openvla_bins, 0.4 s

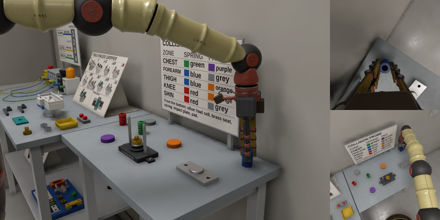R 246 127 885, 9 96 27, -33 28 -90, 30. Camera 422, -3 -96 -28

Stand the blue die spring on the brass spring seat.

99 88 124 128 137 130 0
